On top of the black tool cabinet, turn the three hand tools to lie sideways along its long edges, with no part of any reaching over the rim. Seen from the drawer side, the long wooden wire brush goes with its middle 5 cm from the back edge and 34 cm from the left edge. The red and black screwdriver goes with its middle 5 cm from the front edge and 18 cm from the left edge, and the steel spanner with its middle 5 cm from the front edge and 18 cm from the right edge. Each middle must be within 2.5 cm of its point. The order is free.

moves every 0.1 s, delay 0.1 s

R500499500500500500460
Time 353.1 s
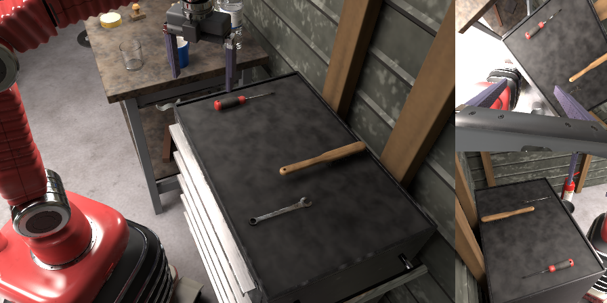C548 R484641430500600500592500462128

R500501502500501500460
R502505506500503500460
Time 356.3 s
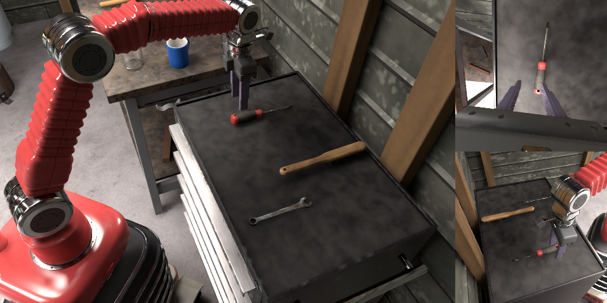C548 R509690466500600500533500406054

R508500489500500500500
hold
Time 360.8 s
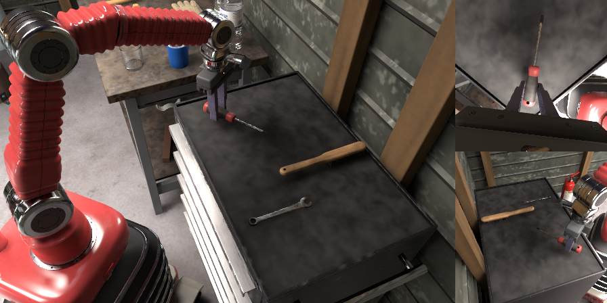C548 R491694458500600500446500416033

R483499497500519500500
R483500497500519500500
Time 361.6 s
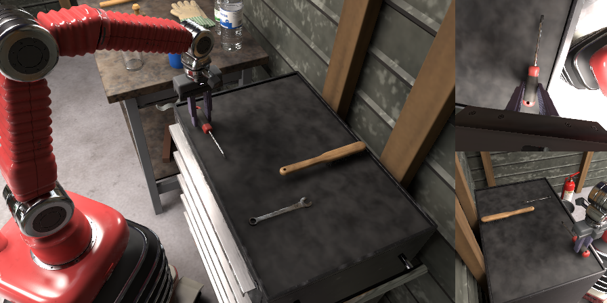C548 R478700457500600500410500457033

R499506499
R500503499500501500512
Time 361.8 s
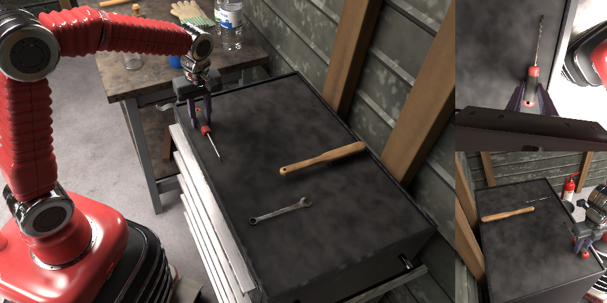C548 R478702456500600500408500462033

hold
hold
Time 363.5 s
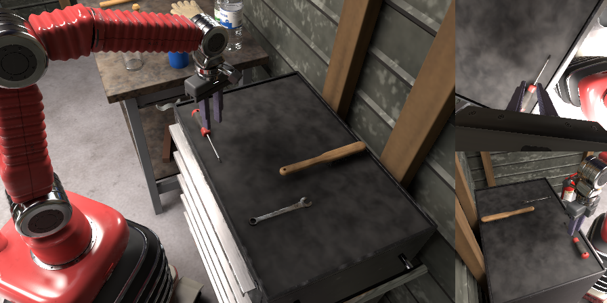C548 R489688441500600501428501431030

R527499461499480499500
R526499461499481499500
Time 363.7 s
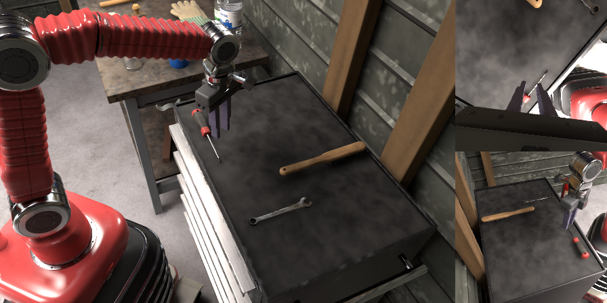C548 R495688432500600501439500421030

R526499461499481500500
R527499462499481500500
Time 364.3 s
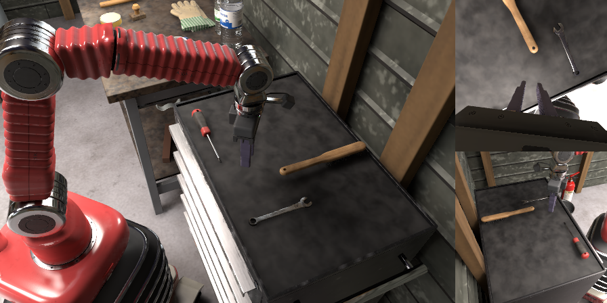C548 R513688407500600500479500402030

R527500461500480500500
R527502462500480500500
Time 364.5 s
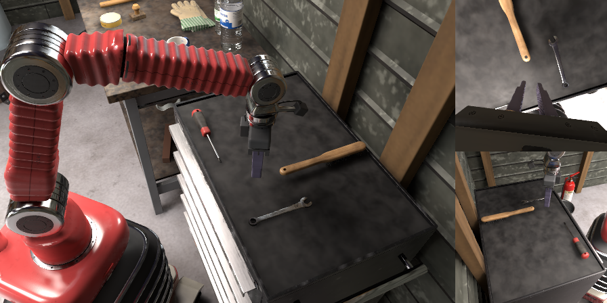C548 R518688398500600501493501400030

R526506463499481499500
R523508467499481499500
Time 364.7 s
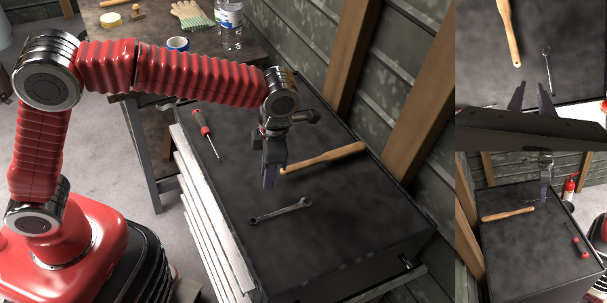C548 R524689390499600501508501400030

R519509472499481499500
R513507481499484500500
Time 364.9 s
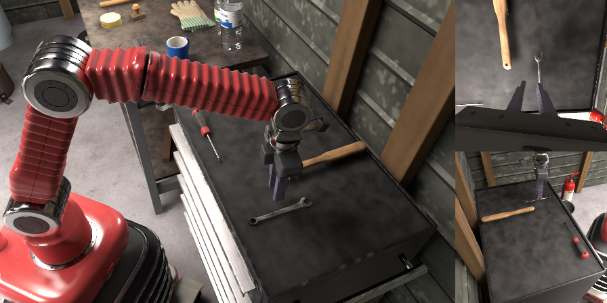C548 R529692383499600501523501403030

R508503489499488500500
R504501494
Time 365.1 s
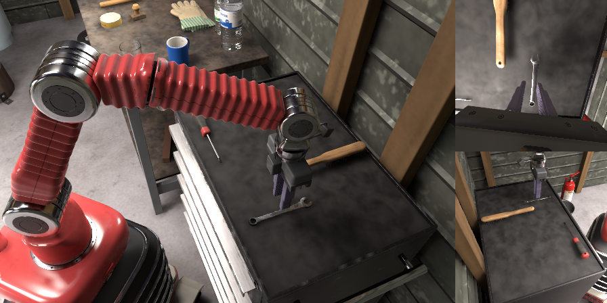C548 R532693380499600500533501406030

R501500498500498499500
hold
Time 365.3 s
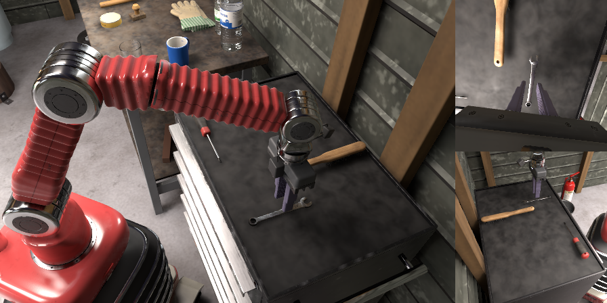C548 R532693379500600500537500407030

hold
hold
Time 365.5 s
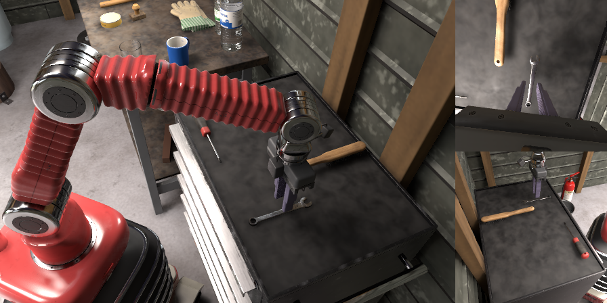C548 R532693379500600500537500407030

hold
R500505499
R501512498
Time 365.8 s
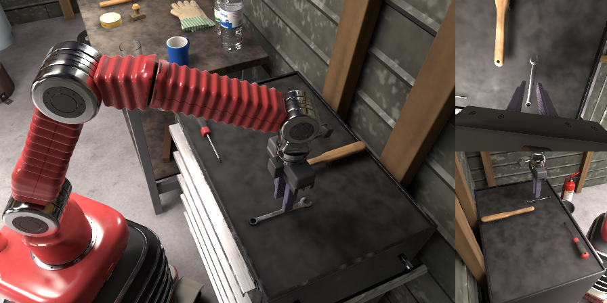C548 R532693379500600500537500407030

R501517499
R500518500500500500489
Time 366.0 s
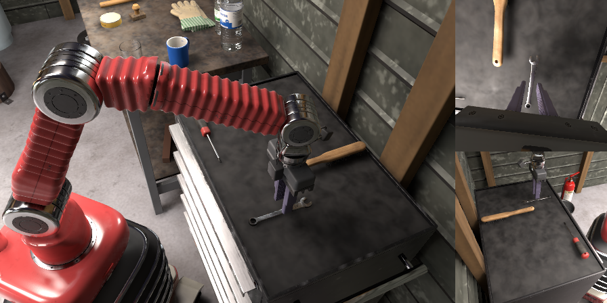C548 R532696378500600500537500407030

R500514500
R500508499
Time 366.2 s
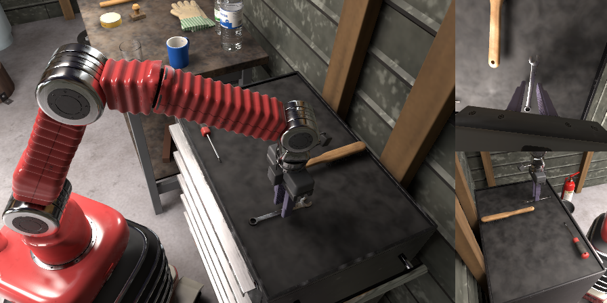C548 R532700378500600500537500407030

R500504500
R500501500
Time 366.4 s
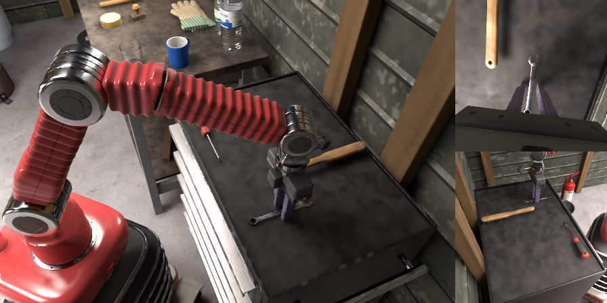C548 R532703378500600500537500407030

hold
R500499500500500500481
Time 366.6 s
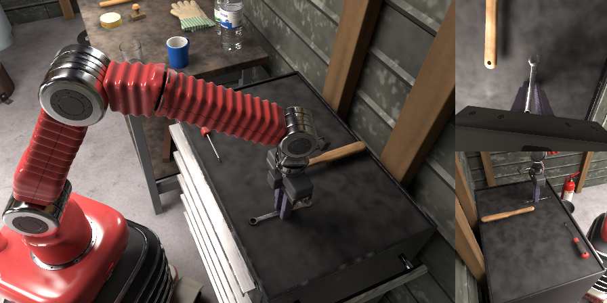C548 R533703378500600500537500407019

hold
hold
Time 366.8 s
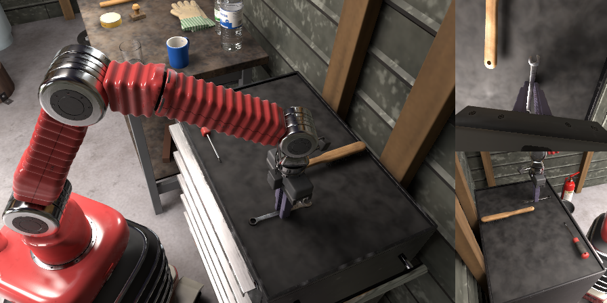C548 R533703378500600500537500407013

hold
R500497500
R500492500
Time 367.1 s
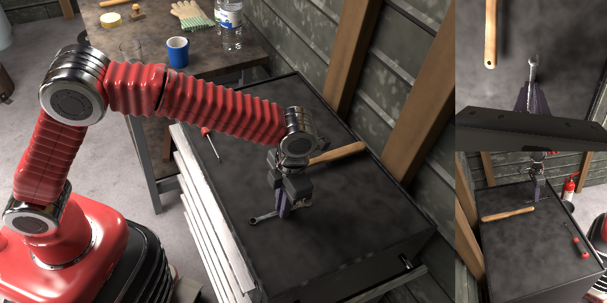C548 R533703378500600500537500407013

R500485499
R500479499
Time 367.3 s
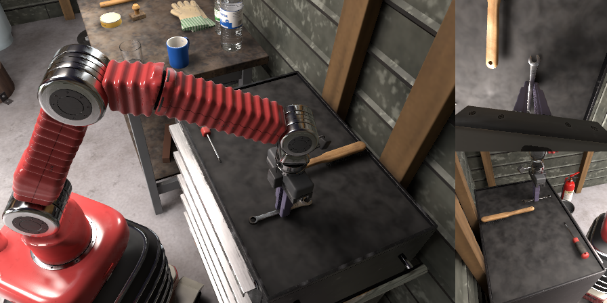C548 R533701378500600500537500407013

R500477500
R500485500
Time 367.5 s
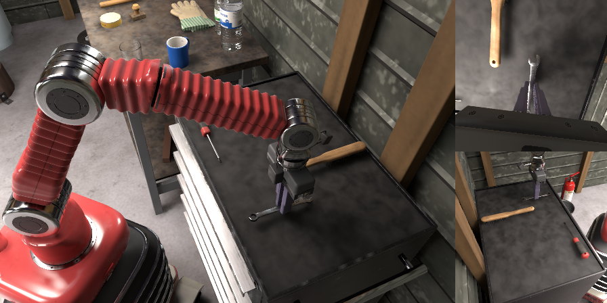C548 R533696378500600500537500407013

hold
hold
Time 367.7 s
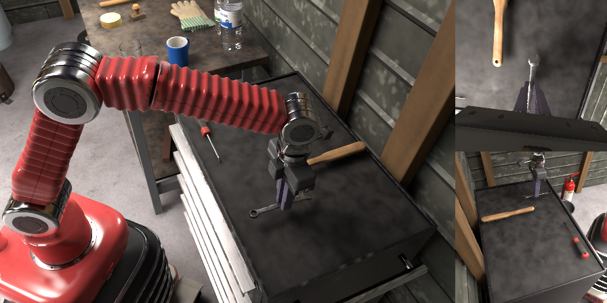C548 R533694378500600500537500407013

hold
R500498500
R500498500500501500500
R499499500500503500500
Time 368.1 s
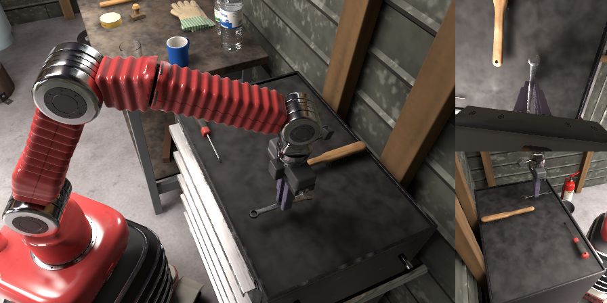C548 R533694378500600500537500407013

R498499499500506500500
R496498498500511500500
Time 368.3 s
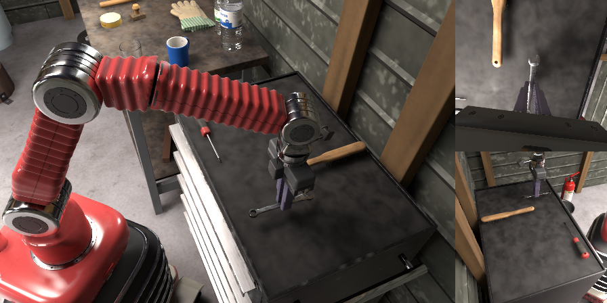C548 R532694378500600500534500406013

R494499497500516500500
R493499496500518500500
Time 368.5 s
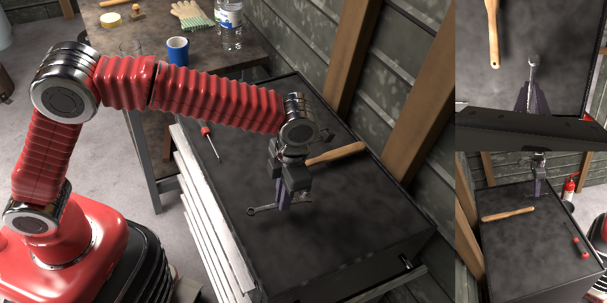C548 R531694378500600500524500403013

R492499495500519500500
R491498494500519500500
